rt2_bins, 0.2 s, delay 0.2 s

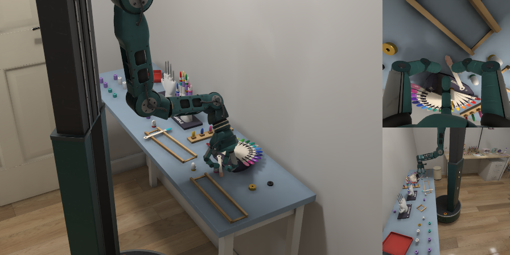R 345 120 818, 0 3 -100, -70 71 3, 24, tips 0 -20 137, 18 10 137, -18 10 136. Base. Camera 444 -1397 1870, -12 85 -50, 99 13 -1

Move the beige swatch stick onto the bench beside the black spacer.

0 128 128 128 127 127 129 213 128 128 128 128 128 128 128 128 128 128 128 128
